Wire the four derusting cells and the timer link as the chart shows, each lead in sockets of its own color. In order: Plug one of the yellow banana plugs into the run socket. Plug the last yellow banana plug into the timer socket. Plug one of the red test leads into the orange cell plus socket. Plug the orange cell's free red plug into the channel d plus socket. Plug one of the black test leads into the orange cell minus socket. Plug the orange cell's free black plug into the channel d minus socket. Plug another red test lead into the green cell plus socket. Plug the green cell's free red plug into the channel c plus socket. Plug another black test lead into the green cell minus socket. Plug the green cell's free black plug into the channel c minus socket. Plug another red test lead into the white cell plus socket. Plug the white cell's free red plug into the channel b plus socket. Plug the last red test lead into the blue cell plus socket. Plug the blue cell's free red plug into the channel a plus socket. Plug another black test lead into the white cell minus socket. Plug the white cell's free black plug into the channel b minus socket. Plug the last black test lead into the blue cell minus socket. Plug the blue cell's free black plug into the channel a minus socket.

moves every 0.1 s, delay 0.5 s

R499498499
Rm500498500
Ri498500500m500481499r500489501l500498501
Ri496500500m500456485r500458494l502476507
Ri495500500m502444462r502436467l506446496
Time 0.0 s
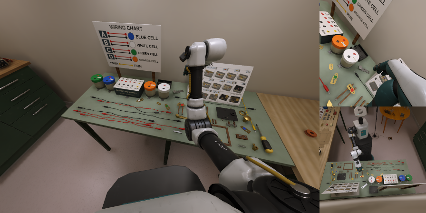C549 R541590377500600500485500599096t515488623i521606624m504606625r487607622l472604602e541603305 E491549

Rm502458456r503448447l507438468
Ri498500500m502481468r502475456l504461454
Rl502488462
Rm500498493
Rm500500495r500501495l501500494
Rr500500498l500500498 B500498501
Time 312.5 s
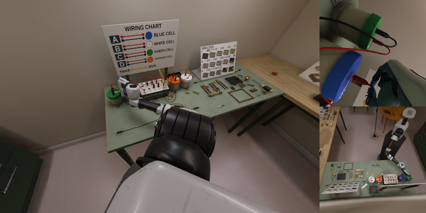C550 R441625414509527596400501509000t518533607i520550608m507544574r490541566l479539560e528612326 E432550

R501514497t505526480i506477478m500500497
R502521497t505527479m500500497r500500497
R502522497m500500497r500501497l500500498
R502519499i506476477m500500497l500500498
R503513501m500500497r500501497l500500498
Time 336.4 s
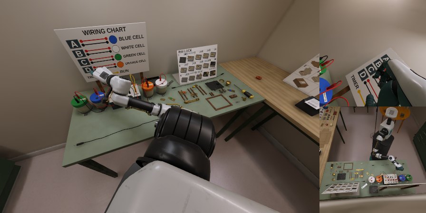C550 R416596379457566562428434520026t516518607i517575607m506543574r490541566l478539559e524613326 E432550

B483482474
B477476466
B473472461
B472472459
B473472460
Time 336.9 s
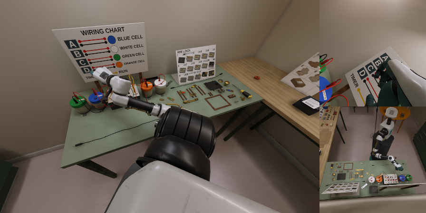C550 R416597379457566562428434521026t516518607i517575607m506543574r490541566l478539559e524614326 E432550

B475474463
B479478468
B484484475
B490490485
hold
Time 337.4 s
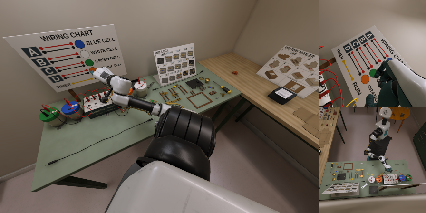C550 R416597379457566561428434521026t516518607i517575607m506543574r490541566l478539559e521613325 E432550

hold
hold
hold
hold
hold
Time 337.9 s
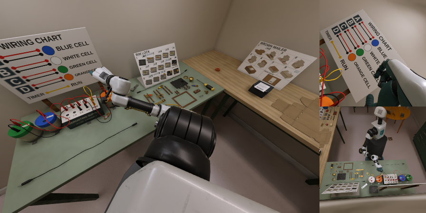C550 R415596378456566561428433521026t516518607i517575607m506543574r490541566l478539559e521614325 E432550

hold
hold
hold
hold
hold
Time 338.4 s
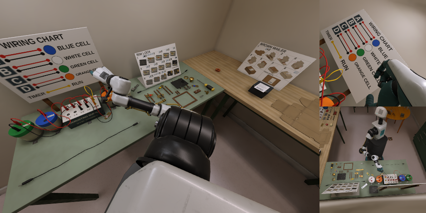C550 R416596379457566562428434521026t516518607i517575607m506543574r490541566l478539559e524614326 E432550

hold
E512500
E539500
E573500
E602500
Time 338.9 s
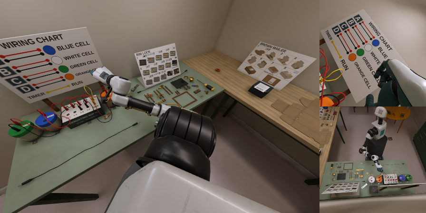C550 R416596379457566562428434521026t516518607i517575607m506543574r490541566l478539559e524614326 E432550

E614500
E606500
E578500
hold
hold
hold
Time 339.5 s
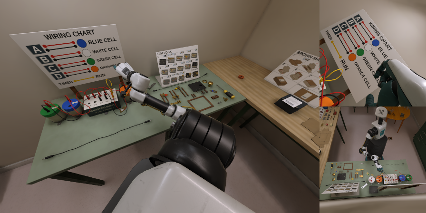C550 R453596395473566570435434537026t516518607i517575607m506543574r490541566l478539559e546614318 E446550

hold
hold
hold
hold
R507500501498503497500
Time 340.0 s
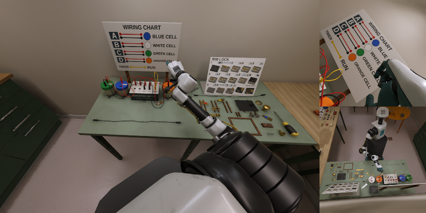C550 R520596400501566575454434559026t516518607i517575607m506543574r490541566l478539559e576614294 E468550

R516502502495507495500
R527503503492511492500
R534504504490514491500
R541505504488516490500
R547507505485518490500
R555510504482521491500
R561513505480522492500
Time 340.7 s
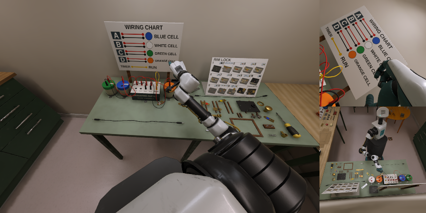C550 R524597401507568573455437563026t516518607i517575607m506543574r490541566l478539559e578612294 E468550

R563518506480523496500
R562525508480522502500
R554537511484519510500
R545547515488516516500
R536556515491514523500
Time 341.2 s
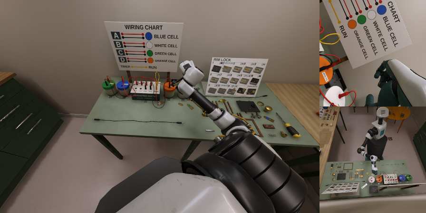C550 R546601402535579551467459585026t516518607i517575607m506543574r490541566l478539559e584604299 E468550

R529560514493512527500
R524558512497511530500
R520554509500512530500
R516544506502512527500
R513536504503511524500
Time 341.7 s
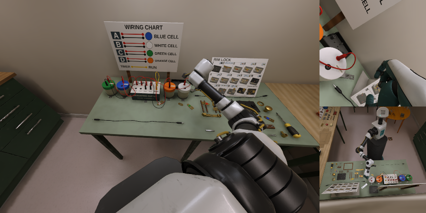C550 R574617406538591513499486599026t516518607i517575607m506543574r490541566l478539559e588595304 E468550

R510527502504510519500
R508520501504509515500
R504511500503506508500
hold
hold
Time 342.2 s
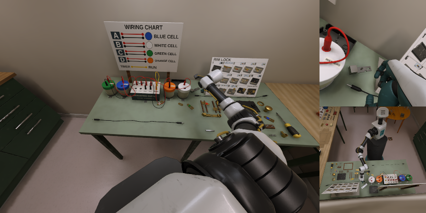C550 R584644411495600503523498597026t516518607i517575607m506543574r490541566l478539559e587595304 E468550

hold
hold
hold
R498498498
hold
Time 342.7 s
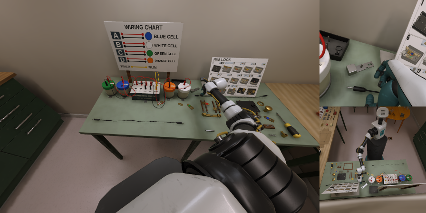C550 R587653412474596510534500594026t516518607i517575607m506543574r490541566l478539559e586597303 E468550

R498498498
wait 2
R495506500500501500500t500505500i500495500
R490514502500503501500
R487519503500504501500i500495500
R487519503500504500500i500495500
R491517501500503500500
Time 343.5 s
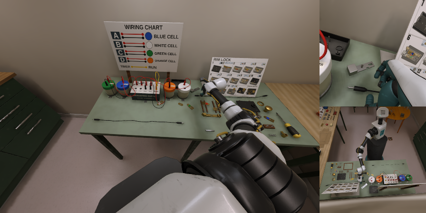C550 R587653412475596510534500594026t516518607i517575607m506543574r490541566l478539559e587597303 E468550

R495515499t501502500
R499510499t501503500i500499500
R500505498t501504500
Rt500502499i501496499m500500499r500500499
Ri500499500m500501500r500499500
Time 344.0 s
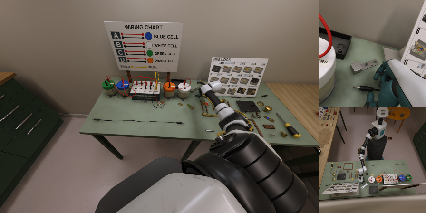C550 R583660413474596510538500592018t516523607i517569608m506543574r490541566l478539559e580602305 E468550

Rt500503498i501496498m500500499r500500499
R499498499t500500501i499502500m500500501r500500501
Rt500500501
hold
Rt500505500i500496501
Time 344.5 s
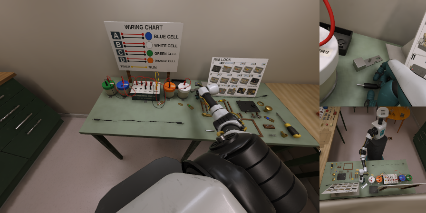C550 R582665414474596511540500592012t517527607i517566608m506543574r490541566l478539559e576604306 E468550

hold
hold
Ri501495500
Ri501495500
Rt500497500i501495500
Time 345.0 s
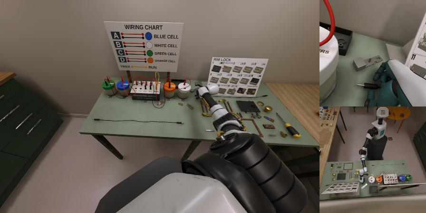C550 R582665414474596511540500592012t517528607i517566607m506543575r490540566l478539559e576604306 E468550

Rt500496500i500495500
Rt500501499i500497498r500500499
Rt501510496i501492495m500500497r500500497l501500498
Rt502517492i503488491
R499496498t502517491i503486491m500500497r500500497l501500497
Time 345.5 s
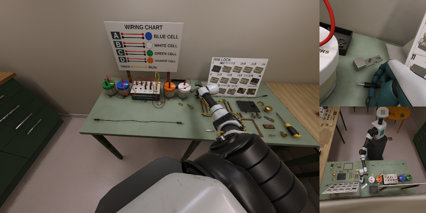C550 R582665414474596511540500592003t517533607i519559608m506543575r490540566l478539559e576604306 E468550

R499492498t502516492i503486492m500500497r500500497
R499488498m500500497l500500498
R500486498m500500497r500500497l500500498
R500485498m500500497l500500498
R499484499m500500497r499500497l500501498
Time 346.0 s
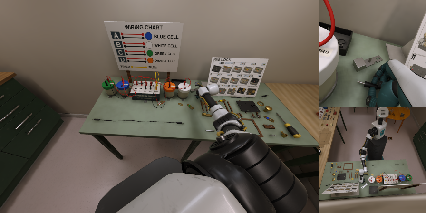C550 R582665414474596511540500592000t517534605i519555606m506543572r490540564l479540557e576604306 E468550

R498487499
R499492499m500500497r500501497l500501498
hold
hold
Rm500501498r500501499l500501499
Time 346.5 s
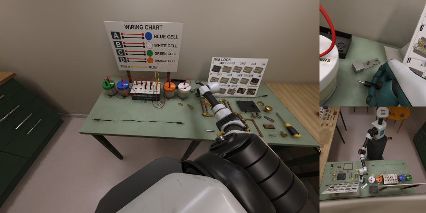C550 R582661414474596511540500592000t517535606i519555607m506543568r491540560l479540554e578603305 E468550

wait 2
R500498498m500501500r499501499
hold
R501497499
R500497499
hold
